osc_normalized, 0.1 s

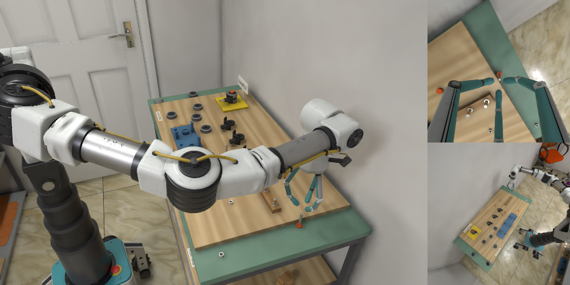R 655 -429 99, 0 0 -100, -94 -35 0, 24, tips 0 -18 200, 16 9 199, -16 9 199. Base. Camera 154 -885 782, 35 73 -59, 89 -45 -3

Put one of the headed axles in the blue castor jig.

[-0.002, -0.001, -0.040, 0.000, 0.000, 0.000, 0.73, 0.000, 0.000, 0.000, 0.000, 0.000, 0.000, 0.000, 0.000, 0.000, 0.000, 0.000, 0.000]
